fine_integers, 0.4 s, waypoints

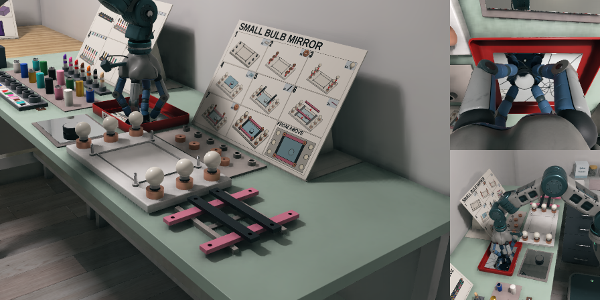R 629 171 28, 0 0 -100, 71 70 0, 47, tips 0 -33 157, 32 0 157, 0 32 157, -33 0 157. Camera -69 -1047 501, 58 72 -38, 79 -62 4
62898,17070,2846,-12087,-28987,20,4666,0,-3328,15704,3199,0,15706,0,3238,15726,-3331,0,15744

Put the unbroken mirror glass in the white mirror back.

61134,17099,10055,-11964,-29042,-3,6403,0,-4128,15704,4154,0,15700,0,4138,15726,-4131,0,15744
